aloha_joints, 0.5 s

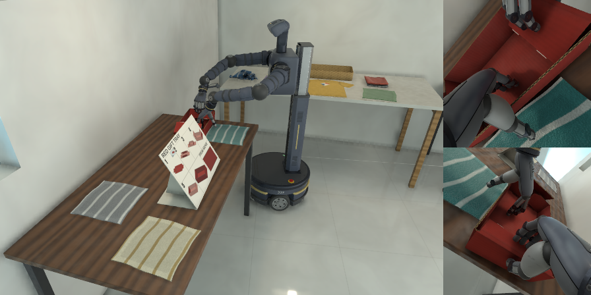R joints 88 -3 -106 55 123 -36 -37, 585 181 843, 2 12 -99, 19 97 13, 36, tips 15 24 123, 21 74 125, 4 76 124, -13 73 121, -27 75 109. L joints 88 65 -104 96 82 -52 13, 537 344 810, -22 9 -97, -91 34 24, 91, tips 15 7 124, 21 -96 127, 4 -102 125, -13 -101 122, -28 -101 104. Torso joints 615. Base. Camera 375 2167 1703, 4 -87 -50, -100 -3 -1
[1.540, 1.132, -1.814, 1.671, 1.435, -0.911, 0.231, 0.95, 0.015, 0.007, 0.124, 0.021, -0.096, 0.127, 0.004, -0.102, 0.125, -0.013, -0.101, 0.122, -0.028, -0.101, 0.104, 1.529, -0.050, -1.851, 0.960, 2.151, -0.637, -0.652, 0.37, 0.015, 0.024, 0.123, 0.021, 0.074, 0.125, 0.004, 0.076, 0.124, -0.013, 0.073, 0.121, -0.027, 0.075, 0.109, 0.615, 0.000, 0.000, 0.000]

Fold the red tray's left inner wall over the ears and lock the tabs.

[1.535, 1.120, -1.816, 1.655, 1.449, -0.918, 0.218, 0.98, 0.015, 0.007, 0.124, 0.021, -0.100, 0.126, 0.004, -0.108, 0.125, -0.013, -0.101, 0.122, -0.028, -0.101, 0.104, 1.508, -0.105, -1.832, 0.878, 2.054, -0.740, -0.600, 0.31, 0.015, 0.027, 0.124, 0.021, 0.070, 0.125, 0.004, 0.074, 0.125, -0.013, 0.069, 0.121, -0.027, 0.071, 0.109, 0.615, 0.000, 0.000, 0.000]
